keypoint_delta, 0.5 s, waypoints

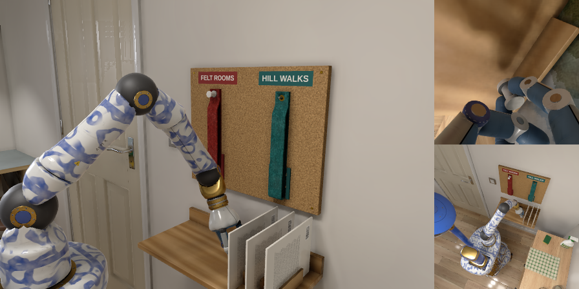R 55 506 831, 32 91 -27, 67 -42 -61, 20, tips 0 28 102, 12 3 149, -13 4 149. Base. Camera 554, 0 21 98, 100 0 0

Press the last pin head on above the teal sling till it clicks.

R454379516613443548582450561t500500500i487498494m513498495
